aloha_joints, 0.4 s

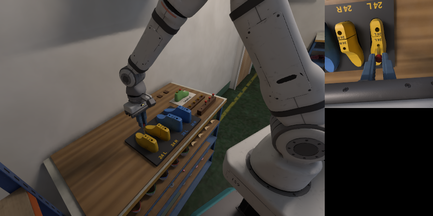R joints 55 27 111 0 42 14, 341 -399 171, 0 1 -100, 94 35 0, 12. Torso joints 574. Base. Camera 462 78 589, -34 -74 -58, -88 47 -8
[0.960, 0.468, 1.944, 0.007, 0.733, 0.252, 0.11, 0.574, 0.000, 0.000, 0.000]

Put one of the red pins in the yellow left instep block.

[0.961, 0.500, 1.958, 0.007, 0.686, 0.251, 0.00, 0.574, 0.000, 0.000, 0.000]
